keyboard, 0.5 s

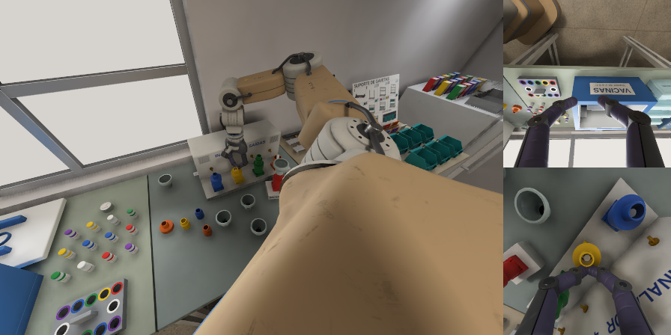R -58 505 502, 0 100 0, -87 0 49, 0, tips 0 -3 144, 0 4 145. L -528 389 -224, -21 91 36, -87 0 -50, 30, tips 0 24 146, 0 -23 146. Base. Head -61 45. Camera 611, 0 71 70, 100 0 0

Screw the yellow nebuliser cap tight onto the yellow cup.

R> d1 e15 thumb 0 1 -2 index 0 -1 -1
